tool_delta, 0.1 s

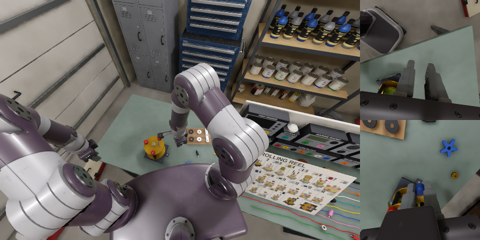R -8 717 307, -1 100 1, 38 1 -92, 17. L -409 655 211, 0 100 0, -67 0 74, 22. Base. Camera 896, 0 84 54, 100 0 0

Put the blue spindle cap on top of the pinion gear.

R491495497500500500483 L499499500 B500500500
